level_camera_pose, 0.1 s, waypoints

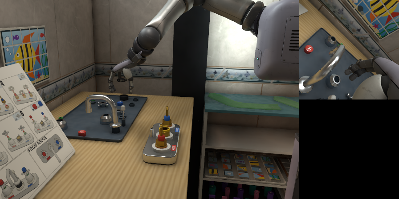R -94 247 926, 0 100 -1, -92 1 39, 53, tips 12 7 105, 20 73 105, 5 72 105, -8 34 56. Base. Camera 396, 0 29 96, 100 -1 0
R476562481500600499408501539053t500500500i500500500m500500500r500500500 B500500500

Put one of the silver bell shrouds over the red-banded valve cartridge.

R461572494500600500402500520054r500500499
